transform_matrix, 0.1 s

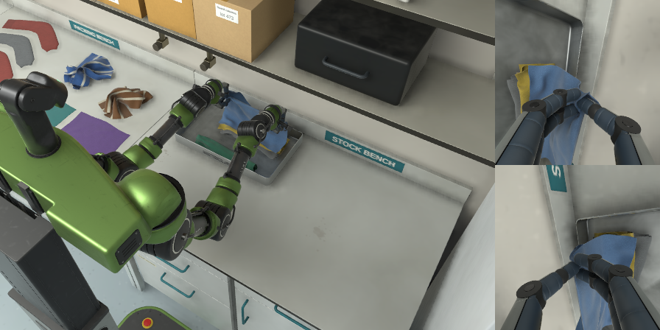R 839 -95 155, 64 2 -77, -77 3 -64, 0, tips 0 -6 144, 12 4 146, -12 4 146. L 834 154 155, 64 2 -77, 76 7 64, 0, tips 0 8 144, 12 -4 146, -12 -6 145. Base. Camera -271 -709 1437, 52 36 -77, 56 -83 -1
right matrix: -0.013 -0.766 0.643 0.839 -0.999 0.033 0.020 -0.095 -0.036 -0.642 -0.766 0.155; gripper: 0.000; thumb: 0.000 -0.006 0.144; index: 0.012 0.004 0.146; middle: -0.012 0.004 0.146
left matrix: -0.061 0.763 0.643 0.834 0.998 0.065 0.018 0.154 -0.028 0.643 -0.766 0.155; gripper: 0.000; thumb: 0.000 0.008 0.144; index: 0.012 -0.004 0.146; middle: -0.012 -0.006 0.145
base: 0.000 0.000 0.000

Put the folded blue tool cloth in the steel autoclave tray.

right matrix: -0.012 -0.765 0.644 0.852 -0.999 0.033 0.020 -0.094 -0.037 -0.643 -0.765 0.142; thumb: 0.000 0.013 0.134; index: 0.012 -0.011 0.138; middle: -0.012 -0.011 0.138
left matrix: -0.061 0.762 0.644 0.846 0.998 0.065 0.018 0.154 -0.028 0.644 -0.765 0.143; thumb: 0.000 -0.011 0.134; index: 0.012 0.012 0.138; middle: -0.012 0.005 0.140
